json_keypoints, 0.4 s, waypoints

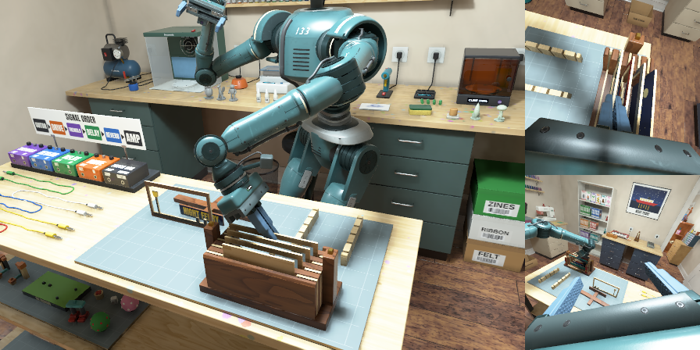R 375 -115 1302, 58 78 -23, 79 -46 41, 110. L 493 493 939, -34 46 -82, 80 60 0, 3. Base. Camera 788 1057 1402, -40 -79 -46, -88 48 -6
{"right": {"points": [305.4, -209.1, 1329.4, 323.7, -84.9, 1275.7, 425.9, -144.9, 1329.1]}, "left": {"points": [533.8, 438.3, 1037.3, 501.8, 500.1, 938.8, 483.4, 486.5, 938.9]}, "base": [0.0, 0.0, 0.000]}

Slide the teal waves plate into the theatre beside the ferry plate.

{"right": {"points": [305.7, -208.7, 1329.3, 323.9, -84.6, 1275.5, 426.1, -144.5, 1329.0]}, "left": {"points": [533.3, 437.9, 1037.3, 507.8, 504.4, 938.8, 477.2, 482.1, 939.0]}, "base": [-0.1, -0.1, 0.000]}
